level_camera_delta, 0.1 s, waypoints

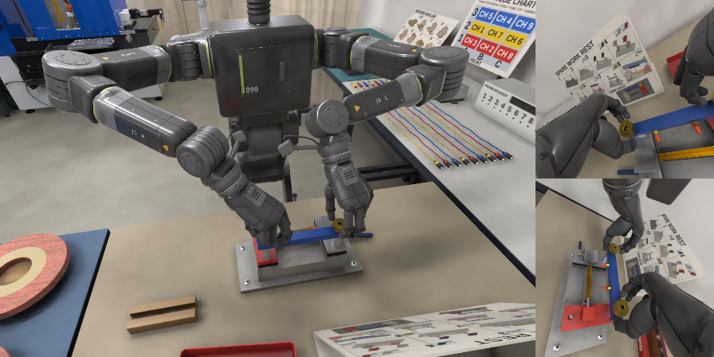R -18 475 398, 0 100 0, 93 0 -37, 37, tips 15 21 124, 24 73 125, 6 73 125, -10 40 66, -21 39 60. L 139 477 426, 0 100 0, -42 0 91, 37, tips 16 -21 125, 24 -73 126, 6 -73 125, -10 -40 66, -21 -39 60. Base. Camera 638, -2 63 78, 100 3 0

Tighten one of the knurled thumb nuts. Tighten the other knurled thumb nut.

R498502500500478500499t501499500i500499500m500499500r500500499l500500500 L500501501500478500499t500500500i500500500m500501500r500500499l500500500 B499500500
